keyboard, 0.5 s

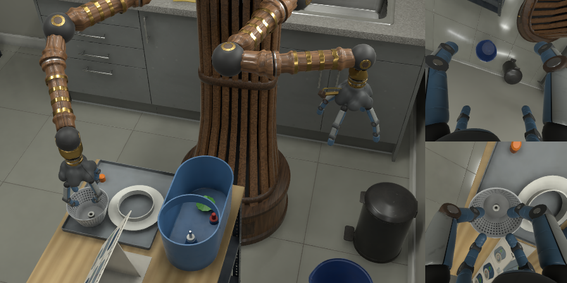R -504 1495 1215, -1 100 0, 83 1 -55, 72, tips 0 -46 179, 45 0 179, 0 45 179, -45 0 179. L 435 1289 1339, -1 100 -2, -77 0 64, 195, tips 0 110 179, 110 0 179, 0 -110 179, -110 0 179. Base. Camera 1638, -2 71 70, 100 3 0

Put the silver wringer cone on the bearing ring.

R> f24 w1 z65 thumb 0 -28 0 index 27 0 0 middle 0 28 0 ring -28 0 0
